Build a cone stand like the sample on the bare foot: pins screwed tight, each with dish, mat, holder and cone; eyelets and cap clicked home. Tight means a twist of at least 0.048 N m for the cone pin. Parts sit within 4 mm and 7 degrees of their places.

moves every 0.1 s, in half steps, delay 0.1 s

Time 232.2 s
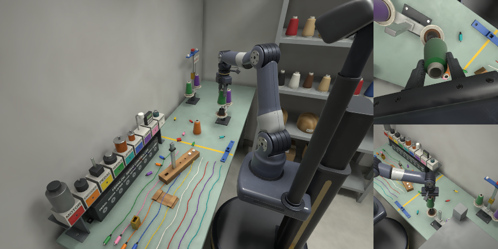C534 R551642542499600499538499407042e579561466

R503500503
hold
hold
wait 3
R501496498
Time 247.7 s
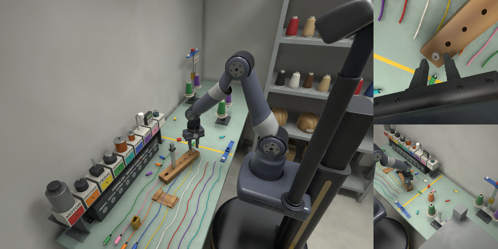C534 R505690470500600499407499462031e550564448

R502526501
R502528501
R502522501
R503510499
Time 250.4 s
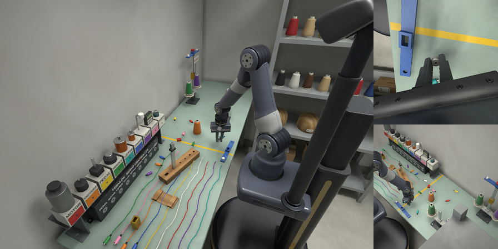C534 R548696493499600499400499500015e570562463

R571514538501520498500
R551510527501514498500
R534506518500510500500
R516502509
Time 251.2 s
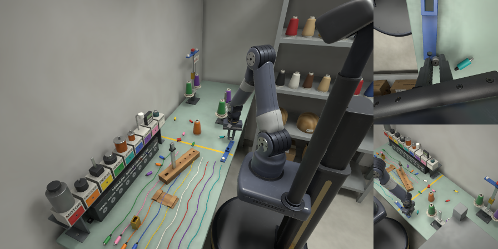C534 R563699501499600499401499514015e576563469

hold
hold
R498500499
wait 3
R507500492
R512502486
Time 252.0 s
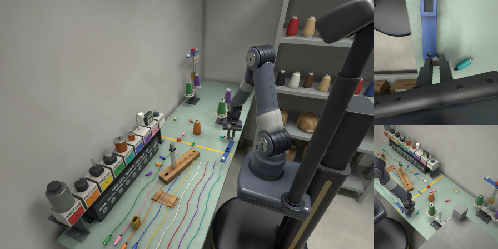C534 R563699500499600499401499514015e576563469

R512506487
R510508491
R507508494
R502506496
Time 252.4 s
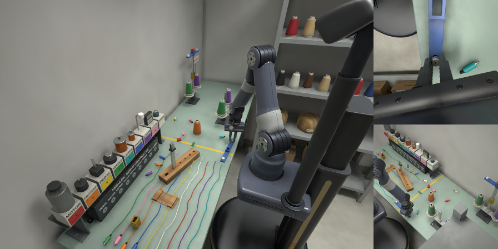C534 R565700498499600500401499514015e576563469

R498506499
R500506500
hold
hold
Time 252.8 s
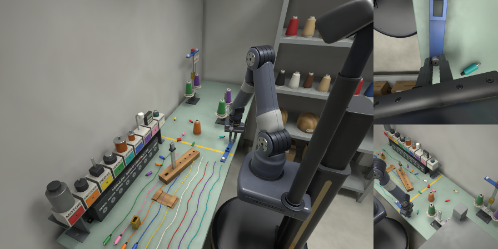C534 R565701498499600499401499514015e576564470

R500502500
R497502501
R498500499
hold
R501500498
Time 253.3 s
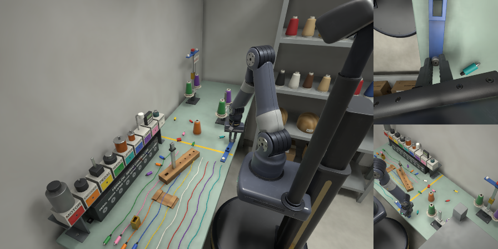C534 R565701498499600499401499514015e576564470

R503500499
hold
R503500499
R502500501
R501500503
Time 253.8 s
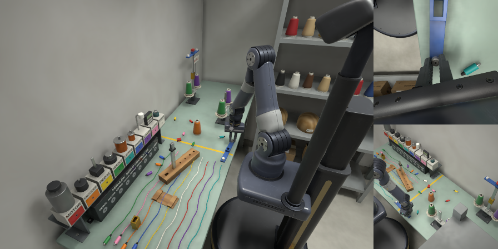C534 R565701498499600499401499514015e576564470

hold
R499500502
R497500501
R496500498
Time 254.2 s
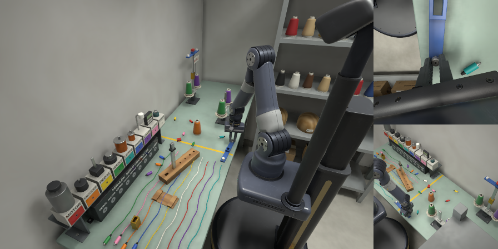C534 R565701498499600499401499514015e576564470

R499500497
R503500499
hold
hold
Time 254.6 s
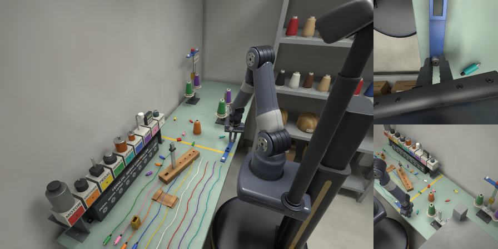C534 R565701498499600499401499514015e576564470

hold
R501504498
R501508498
R500510500
R500508500
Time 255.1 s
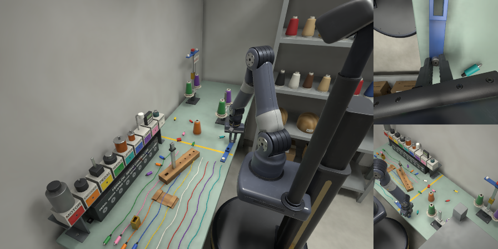C534 R565703498499600499401499514015e576565472

R500510500
R500512500
hold
hold
R500506500
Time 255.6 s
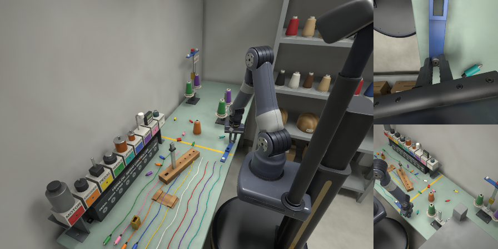C534 R565703498499600500401499514015e575565472

R500502500
R500498500
R500494500
hold
R501496498
hold
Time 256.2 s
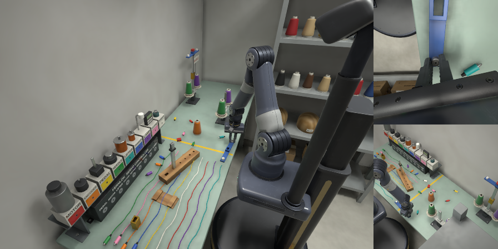C534 R565702498499600500401499514015e576564471

hold
R500500500
R500502500500500500513
R500502500
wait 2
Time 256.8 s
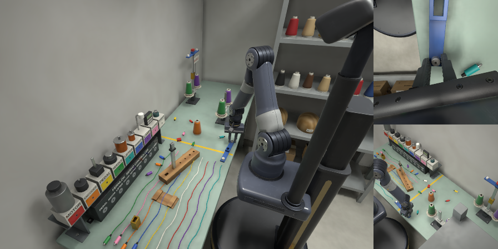C534 R565703498499600500401499514027e576565471

hold
hold
R498482495
R490466487
R468464463
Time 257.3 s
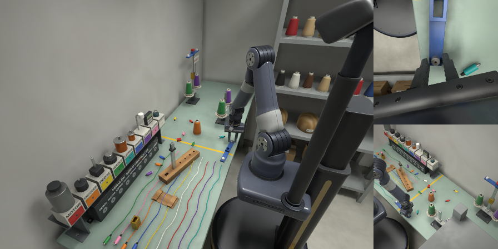C534 R565700497499600500401499514028e576564470

R443472438
R431478426500502500500
R427482420
R426486418
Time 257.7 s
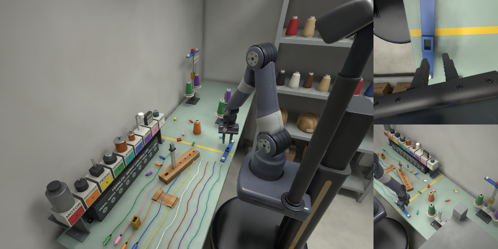C534 R552694484500600500401500515028e573559458

R427488419499504502500
R426488418
R426488418497504501512
R425490420
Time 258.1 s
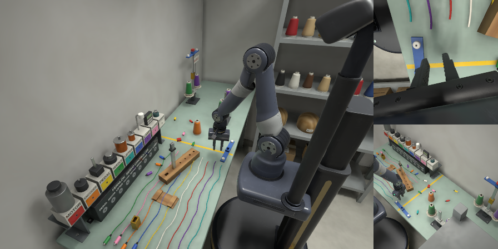C534 R535691464500600500401500517033e565557444

R425490420499502502500
R424490417499504502500
R425492420
R427492420498504499500
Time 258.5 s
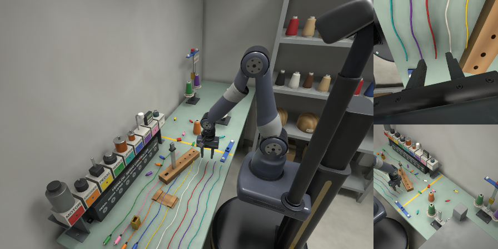C534 R521689449500600500402500519040e561557437

R425492420
R425492420497502501500
R423494419499504502500
R427494420499504502500
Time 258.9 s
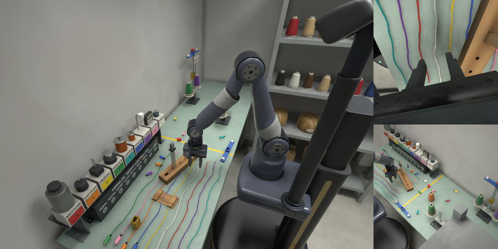C534 R505688431500600500402500521040e554560430

R425494420
R425492420497502501500
R428494423497504501500
R425494420500504500500
